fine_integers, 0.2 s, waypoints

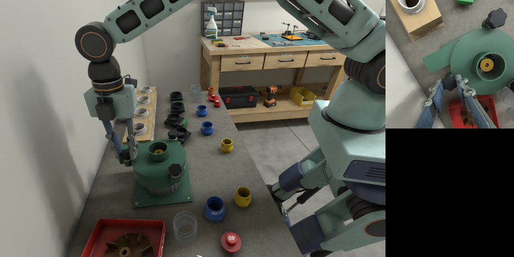R 630 183 143, 0 2 -100, -99 -14 -1, 28. Base. Camera 356 551 505, 18 -80 -57, -98 -21 -2
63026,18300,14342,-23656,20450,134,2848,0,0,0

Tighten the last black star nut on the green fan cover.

62869,18176,14342,-18318,25533,128,0,1,-11,-2
